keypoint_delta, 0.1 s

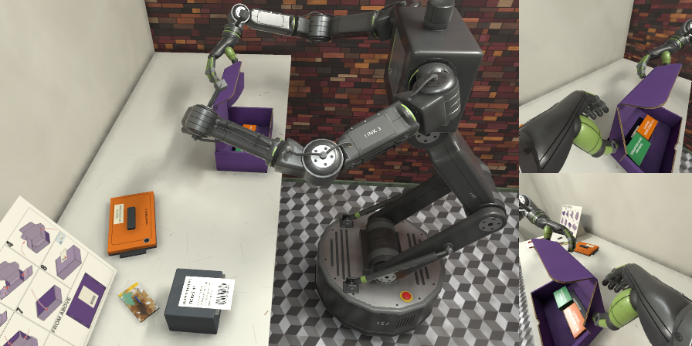R -125 724 1249, 25 77 -59, -91 -2 -42, 54, tips 15 12 125, 21 81 125, 4 81 125, -12 82 122, -27 84 110. L -155 726 989, 36 78 51, 80 2 -60, 54, tips 14 -12 125, 21 -81 125, 4 -82 125, -13 -82 121, -28 -84 109. Base. Camera 1711, -2 68 73, 100 2 0

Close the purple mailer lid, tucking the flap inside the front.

R505501477502501502495499498t501500500i500501500m500500500l500500500 L509500522502501498495499503t500500500i500500500m500500500r500500500l500500500 B500500500
